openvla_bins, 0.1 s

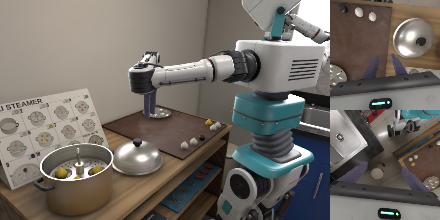R 601 -263 1323, -5 94 33, -98 2 -21, 128. L -73 16 1122, -5 94 33, -39 28 -88, 46. Base. Camera 558, 5 -94 -33

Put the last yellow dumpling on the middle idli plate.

128 128 128 128 128 128 255 145 126 144 129 131 128 92 128 128 128
